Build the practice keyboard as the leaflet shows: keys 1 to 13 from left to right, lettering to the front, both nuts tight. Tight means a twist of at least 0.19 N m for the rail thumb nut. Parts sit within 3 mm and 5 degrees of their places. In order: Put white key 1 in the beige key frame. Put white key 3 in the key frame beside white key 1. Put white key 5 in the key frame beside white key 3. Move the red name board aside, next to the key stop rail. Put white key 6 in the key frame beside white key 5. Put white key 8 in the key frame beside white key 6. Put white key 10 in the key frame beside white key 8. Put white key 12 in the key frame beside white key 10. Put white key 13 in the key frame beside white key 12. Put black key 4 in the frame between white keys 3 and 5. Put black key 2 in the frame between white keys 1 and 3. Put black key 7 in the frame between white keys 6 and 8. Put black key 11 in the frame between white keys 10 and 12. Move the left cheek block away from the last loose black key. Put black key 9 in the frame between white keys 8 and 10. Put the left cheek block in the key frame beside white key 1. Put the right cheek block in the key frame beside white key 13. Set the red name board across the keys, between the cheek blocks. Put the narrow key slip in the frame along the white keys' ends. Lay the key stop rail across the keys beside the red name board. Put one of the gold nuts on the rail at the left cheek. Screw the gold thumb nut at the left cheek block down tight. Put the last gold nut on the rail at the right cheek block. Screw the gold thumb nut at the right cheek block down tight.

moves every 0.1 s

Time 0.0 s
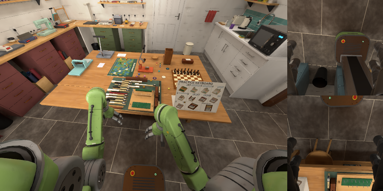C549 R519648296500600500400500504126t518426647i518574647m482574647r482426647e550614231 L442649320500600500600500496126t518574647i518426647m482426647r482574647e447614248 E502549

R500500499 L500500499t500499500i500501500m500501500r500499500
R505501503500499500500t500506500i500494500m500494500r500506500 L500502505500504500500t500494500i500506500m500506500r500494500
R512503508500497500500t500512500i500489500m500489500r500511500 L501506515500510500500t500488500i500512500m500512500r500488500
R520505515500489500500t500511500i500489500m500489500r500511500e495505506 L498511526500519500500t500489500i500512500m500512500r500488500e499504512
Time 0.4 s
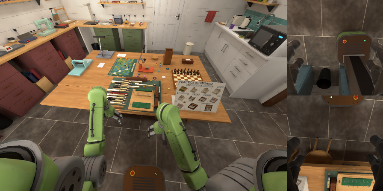C549 R521649297500600500400500502120t518432647i518568647m482568647r482432647e550614231 L442650323500600500599500489120t518568647i518432647m482432647r482568647e447615252 E502549

R527508521500479500500t500509499i500489499m500489499r500511499 L491517534500529500500t500491500i500511500m500511500r500489500
R533510526500471500500t500506500i500489500m500489500r500511500e493507514 L486517532500539501500t500494500i500511500m500511500r500489500e497504520
R538511529500466499500t500505500i500489500m500489500r500511500 L484513522501547500500t500495500i500511500m500511500r500489500
R540510530501464499500t500505500i500488500m500488500r500512500 L487508510501552500500t500495500i500511500m500511500r500489500
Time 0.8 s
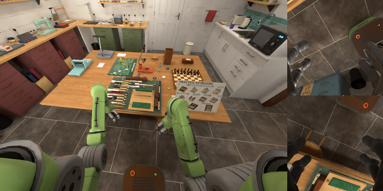C550 R537654309499600499409499458094t518443647i518553647m482553647r482447647e547616236 L436657335501600499574499433093t518557647i518448647m482448647r482552647e446616261 E502549

R540510529501464500500t500507500i500489500m500489500r500511500e499505524 L490504503501554500500t500493500i500511500m500511500r500489500e497505505
R541510529501463500500t500508500i500489500m500489500r500511500e501506527 L493502500501555500500t500492500i500511500m500511500r500489500e498499501
R541511530502462499500t500508500i500488500m500488500r500512500 L493502500500555500500t500492500i500511500m500511500r500489500e498499500
R540510531502463499500t500509500i500488500m500488500r500512500 L492501501500554501500t500491500i500512500m500512500r500488500e498501501
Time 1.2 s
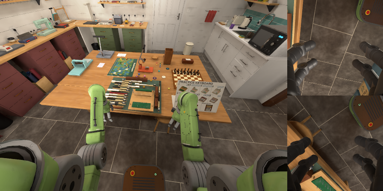C549 R554658322499600499444499417071t518452647i518539647m482539647r482461647e547617247 L433658336501600500505500400071t518548647i518460647m482460647r482540647e444616263 E502549

R538510530501464499500t500509500i500488500m500488500r500512500 L492502500500554501500t500491500i500512500m500512500r500488500e498502502
R534509526501468499500t500509500i500488500m500488500r500512500 L492502500500555500500t500491500i500512500m500512500r500488500e498501501
R529508521502472499500t500510500i500488500m500488500r500512500 L491503499500555500500t500490500i500513500m500513500r500487500e498501501
R522505516502478499500t500512500i500488500m500488500r500512500 L490502498500555500500t500488500i500512500m500512500r500488500e497502502
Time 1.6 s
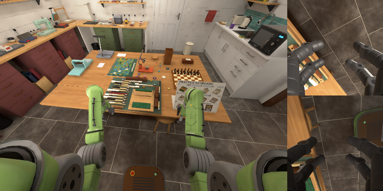C550 R567663332499600499485499401045t518464647i518525647m482525647r482475647e551615258 L429660336500600500432500426045t518536647i518475647m482475647r482525647e444617263 E502549

R516503512502484499500t500512500i500494500m500494500r500506500 L490502497500555500500t500488500i500506500m500506500r500494500e497502502
R510502507501490499500t500512500i500495500m500495500r500505500 L489502498500555500500t500487500i500505500m500505500r500495500e497501501
R504500503t500509500i500499500m500499500r500501500 L488502498500554500500t500496499i500503499m500503499r500497499
Rt500506498i500488496m500488496r500512496 L487503498500554500500t500493498i500513496m500513496r500487496e496504502
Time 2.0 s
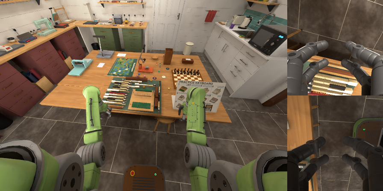C549 R571663335500600499497499400026t518478647i518520647m482520647r482480647e553614262 L424660336501600500400501497027t518524647i518481647m482481647r482519647e442618264 E502549

Rt500502500i500499500m500499500r500501500 L486503498500555501500t500497500i500501500m500501500r500499500e497503501
Rt500503499i500496499m500496499r500504499e500500500 L487503498500555501500t500496499i500504499m500504499r500496499e497504503
Rt500509497i500490496m500490496r500510496 L488502498500555500500t500490497i500510496m500510496r500490496e496504502
Rt500501501i500503501m500503501r500497501 L488502498500554500500t500500501i500497501m500497501r500503501
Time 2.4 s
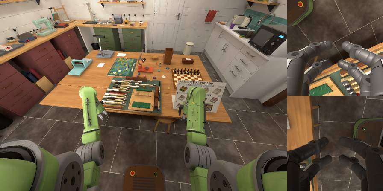C549 R571662335500600500496500400011t518484645i518511644m482511644r482489644e553614262 L419661335501600500428501569010t518516644i518490644m482490644r482510644e441619265 E502549

Rt500500501 L487503498500553501500t500500502i500494502m500494502r500506502e496503502
Re500498501 L488502498500549501500t500503502e496505503
R500500499 L490502498500542500500e497503501
L493501498500533500500
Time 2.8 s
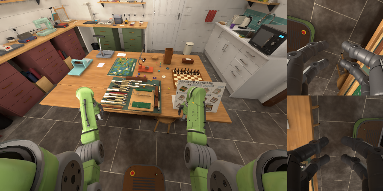C549 R571663335500600500496500400020t518482646i518518647m482518647r482482647e553613261 L414663335500600500485500599020t518518647i518482647m482482647r482518647e439621265 E502549

L494500499500524500500
L497500499500515500500
hold
L500499499
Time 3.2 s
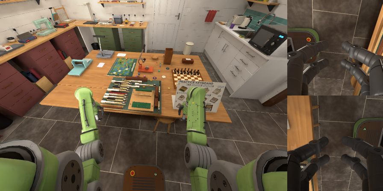C549 R571663335500600500496500400020t518482646i518518647m482518647r482482647e553613261 L413663335500600499503501600021t518518646i518482647m482482647r482518647e439622266 E502549

hold
hold
hold
hold
R500499498 L500499498
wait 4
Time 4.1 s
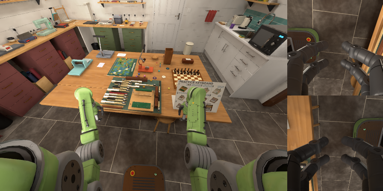C549 R571663335500600500496500400020t518482646i518518647m482518647r482482647e553613261 L413663335500600500503500600021t518518646i518482647m482482647r482518647e439622266 E502549

B505502499
B512505498
L500500500500501500500 B521509497
B528513497
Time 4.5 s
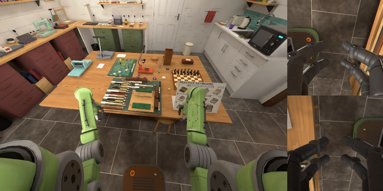C549 R570662336500600500496500400020t518482646i518518647m482518647r482482647e552613263 L413662336500600500504500600021t518518646i518482647m482482647r482518647e438622268 E502549

L499502503500500500500 B536516496
B542519495
B548521493
L499500500 B552523493
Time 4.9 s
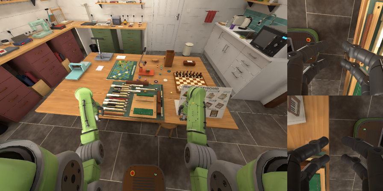C549 R571663335500600500496500400020t518482646i518518647m482518647r482482647e552613262 L413663335500600500504500600021t518518646i518482647m482482647r482518647e439622266 E502549

B556524492
B558525492
B559525492
B559526493
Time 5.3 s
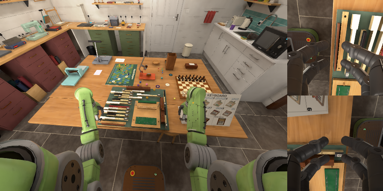C549 R571663335500600500496500400020t518482646i518518647m482518647r482482647e553613262 L413663335500600500504500600021t518518646i518482647m482482647r482518647e439622266 E502549

B557525493
B555524493
B551522493
B546520494
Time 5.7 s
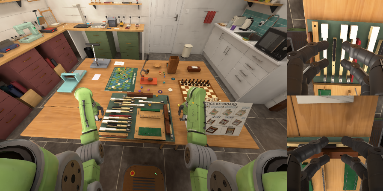C550 R571663335501600500496500400020t518482646i518518647m482518647r482482647e552613263 L413663334500600500504500600021t518518646i518482647m482482647r482518647e438622267 E502549

B540517494
B534515495
B526512497
B518508498
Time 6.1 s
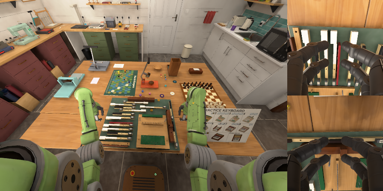C550 R571663334500600500496500400020t518482646i518518647m482518647r482482647e553613259 L413663334500600500504500600021t518518646i518482647m482482647r482518647e439622264 E502549

B510504499
B507501499
B513500500
R502500499 B526500500
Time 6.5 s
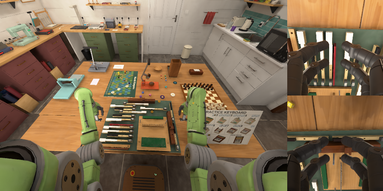C549 R571662335500600500496500400020t518482646i518518647m482518647r482482647e553613262 L413662335500600500504500600021t518518646i518482647m482482647r482518647e439622266 E502549

B536500500
B540500500
B536500500
B525500500
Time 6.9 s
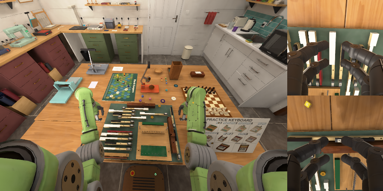C550 R571663335500600499496499400020t518482646i518518647m482518647r482482647e553613260 L413663334500600499504501600021t518518646i518482647m482482647r482518647e439622264 E502549

B511500500
hold
hold
hold
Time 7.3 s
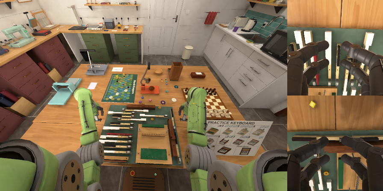C550 R571662334500600500496500400020t518482646i518518647m482518647r482482647e552613259 L413662333500600500504500600021t518518646i518482647m482482647r482518647e439622263 E502549

hold
hold
hold
hold
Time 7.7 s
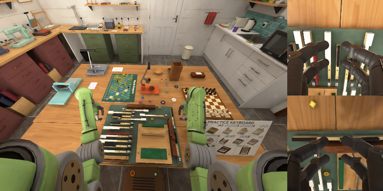C550 R571663335500600500496500400020t518482646i518518647m482518647r482482647e553613261 L413663335500600500504500600021t518518646i518482647m482482647r482518647e439622265 E502549

hold
hold
hold
R500503500 L500503501
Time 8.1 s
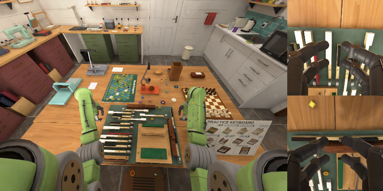C549 R571662335500600500496500400020t518482646i518518647m482518647r482482647e552613262 L413662335500600500504500600021t518518646i518482647m482482647r482518647e439622266 E502549

R500510501e500509502 L500510502e500509501
R500517501e500517501 L500517500e500517500
R500519499e500520501 L500519498e500520500
R500513498e500516500 L500513498e500516501
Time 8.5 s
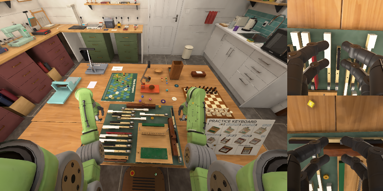C550 R571663335500600500496500400020t518482646i518518647m482518647r482482647e553614261 L413663335500600500504500600021t518518646i518482647m482482647r482518647e439622265 E502549

R500506498
hold
R500499499
hold
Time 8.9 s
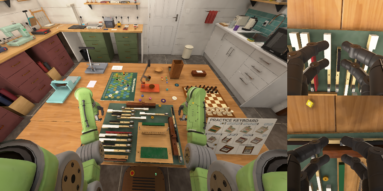C549 R571663335500600500496500400020t518482646i518518647m482518647r482482647e553614261 L413663335500600500504500600021t518518646i518482647m482482647r482518647e439622266 E502549

hold
E500503
E497519
E494541
E491556
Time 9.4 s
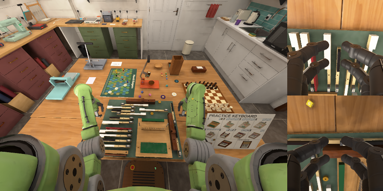C553 R570662337500600500497500400020t518482646i518518647m482518647r482482647e552612263 L412661335500600500503500600021t518518646i518482647m482482647r482518647e438621266 E502553

E492552
hold
hold
hold
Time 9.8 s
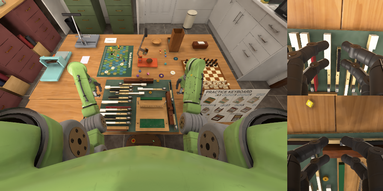C563 R567658342500600500500500400020t518482646i518518647m482518647r482482647e551609267 L409658335500600500500500600021t518518646i518482647m482482647r482518647e437617267 E500563

hold
hold
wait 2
L504491499
L510484499
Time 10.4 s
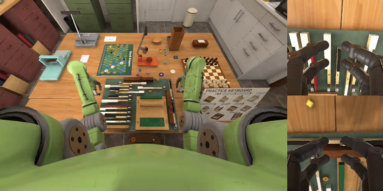C563 R566658342500600500500500400020t518482646i518518647m482518647r482482647e551608267 L410657335500600500500500600021t518518646i518482647m482482647r482518647e438616267 E500563

L522484499
L535489499
L546495499
L551498499t500498500i500502500m500502500r500498500
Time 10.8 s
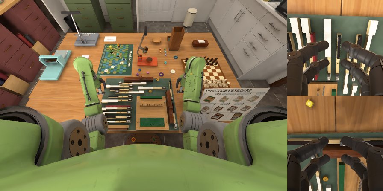C563 R566658342500600500500500400020t518482646i518518647m482518647r482482647e551608267 L423652335499600500500500600021t518518646i518482647m482482647r482518647e442613264 E500563

L552500498t500497499i500506498m500506498r500494498
L551500495t500499500i500502500m500502500r500498500
L542500481
L532499466
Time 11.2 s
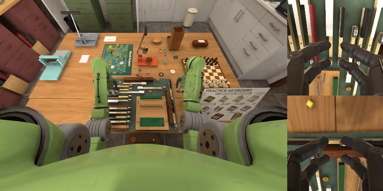C563 R566658342500600500500500400020t518482646i518518647m482518647r482482647e551608267 L441652334499600500500500600015t518516646i518485646m482485646r482515646e447612258 E500563

L519499454
Re500499501 L508501449e500507454
L502507448
L501515453
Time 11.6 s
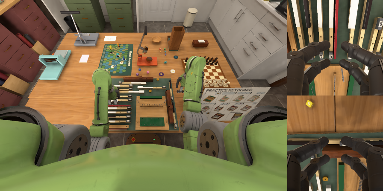C563 R566657342500600500500500400020t518482646i518518647m482518647r482482647e551607268 L448652313499600501500499600017t518517646i518484647m482484647r482516647e447613239 E500563

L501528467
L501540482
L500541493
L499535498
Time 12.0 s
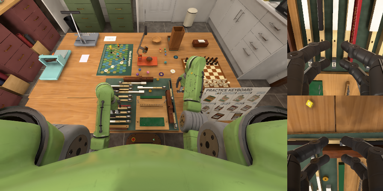C563 R566657342500600500500500400020t518482646i518518647m482518647r482482647e551607268 L449666304500600500500500600017t518517646i518484647m482484647r482516647e447621229 E500563

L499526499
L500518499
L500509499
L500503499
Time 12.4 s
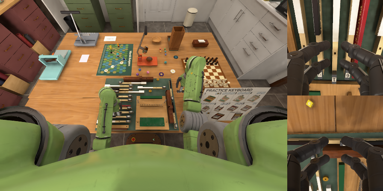C563 R566657342500600500500500400020t518482646i518518647m482518647r482482647e551607267 L449674304500600499500501600017t518517646i518484647m482484647r482516647e447624228 E500563

L500500499
hold
L501498499
L503491499
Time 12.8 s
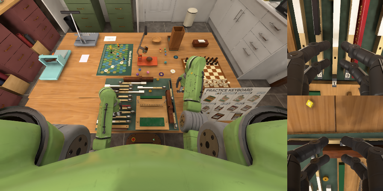C563 R566657342500600500500500400020t518482646i518518647m482518647r482482647e551607268 L449674304500600500500500600017t518517646i518484647m482484647r482516647e447624228 E500563

L508484499
L521484499
L534488500
L543493500
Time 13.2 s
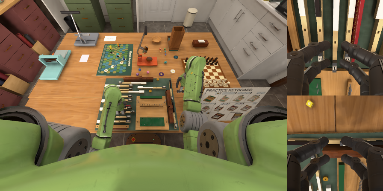C563 R566657342500600500500500400020t518482646i518518647m482518647r482482647e551607268 L459668304499600500500500600017t518517646i518484647m482484647r482516647e445622230 E500563

L545497500t500498500i500503500m500503500r500497500
L541499500t500495500i500505500m500505500r500495500
L534500500i500505500m500505500r500495500
L524504499t500495500i500505500m500505500r500495500
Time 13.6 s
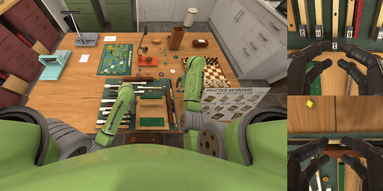C563 R566657342500600500500500400020t518482646i518518647m482518647r482482647e551607268 L475668304499600500500500600008t518512646i518488647m482488647r482512647e444620235 E500563

L515508499t500495500i500505500m500505500r500495500
L506506499501500499500i500505500m500505500r500495500
Lt500495500i500505500m500506500r500494500
L500500499t500495500i500504500
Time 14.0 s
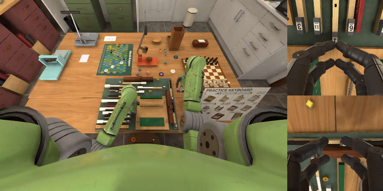C563 R566657342500600500500500400020t518482646i518518647m482518647r482482647e551607268 L478670304500600500500500600000t518508646i518493647m482493647r482507647e444621236 E500563

Lt500495498i500509496m500509496r500491496
L500501499t500486493i500521489m500521489r500479489
L499508499t500492496i500514494m500514494r500486494
L499516499t500496499i500507498m500507498r500493498
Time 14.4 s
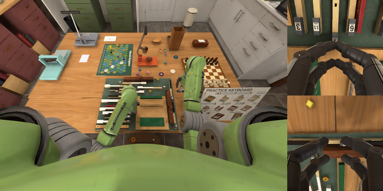C563 R566657342500600500500500400020t518482646i518518647m482518647r482482647e551607268 L478673304500600500500500600000t518506646i518495647m482494647r482506647e444622236 E500563

L500519499t500497499i500505498m500505498r500495498
L500518499t500497498
L498516499t500497498
L496513499
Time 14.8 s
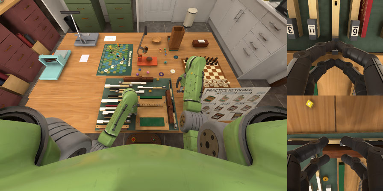C563 R566657342500600500500500400020t518482646i518518647m482518647r482482647e551607268 L478679304500600500500500600000t518507646i518495645m482494647r482506647e444624236 E500563

L491510498
L485509498t500493497i500509497m500511494r500489494
L482508498t500483492i500520490m500523487r500477487
L480508498t500475486i500530482m500533477r500467477
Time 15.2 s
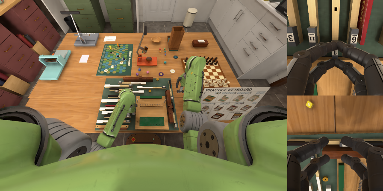C563 R566657342500600500500500400020t518482646i518518647m482518647r482482647e550607268 L474679305500600501500499600000t518508647i518497644m482495646r482505647e442625234 E500563

L479508498
L478508497
L479508497i500530482m500533479r500467479
L479507497
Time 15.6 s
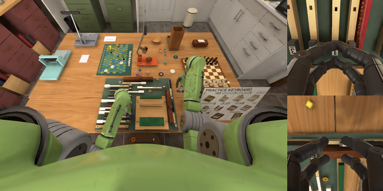C563 R566657342500600500500500400020t518482646i518518647m482518647r482482647e550607268 L467679305500600501500499600000t518507646i518497644m482495646r482505646e443625232 E500563

L482504497
L486499497t500476486r500467478
L492493497499500500500m500533478
L498488498i500530481
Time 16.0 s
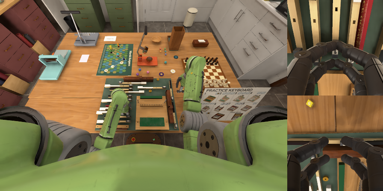C563 R566657342500600500500500400020t518482646i518518647m482518647r482482647e551607267 L464677304500600500500500600000t518506646i518497645m482495646r482505646e444624230 E500563

L501490499t500478488i500528483m500530481r500470481
Lt500476486i500531480m500533478r500467478
hold
hold
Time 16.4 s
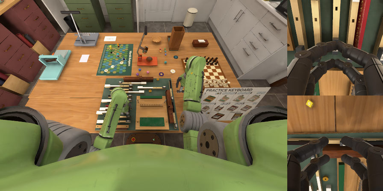C563 R566657342500600500500500400020t518482646i518518647m482518647r482482647e551607268 L464676304500600500500500600000t518507646i518497645m482495646r482505646e444623230 E500563

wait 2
Lt500482490i500523487m500525485r500475485
L499500499t500489495i500513494m500515492r500485492
Lt500497498i500503499m500505497r500495497
Lt500498498i500501499m500503498r500496498
Lr500496498
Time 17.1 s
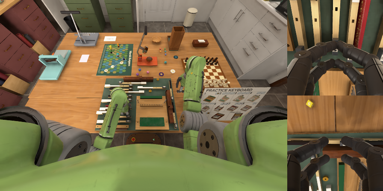C563 R566657342500600500500500400020t518482646i518518647m482518647r482482647e551607268 L464676304500600500500500600000t518508646i518496646m482494646r482506647e444623230 E500563

Lt500497498r500496498
L499496500m500504498
Re500499500 L498489502e502501505
L494485508r500496498
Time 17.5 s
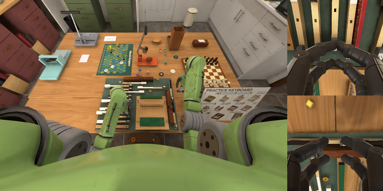C563 R566657342500600500500500400020t518482646i518518647m482518647r482482647e551607268 L463673305500600500500500600000t518508646i518495645m482494646r482506646e444623231 E500563

L489486517
L486490522
L485494522
L487498518t500498499i500501500m500502499r500498499
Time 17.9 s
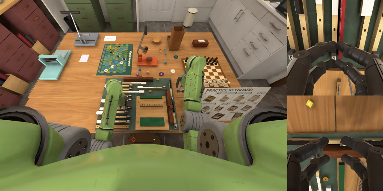C563 R566657342500600500500500400020t518482646i518518647m482518647r482482647e551607267 L457669314500600500500500600000t518508646i518495645m482494646r482506646e447623238 E500563

L491503512t500504500i500494501m500496500r500504500
L495505506t500509500i500488501m500489500r500511500
Lt500510500i500486501m500487500r500512500
Li500490501m500491501
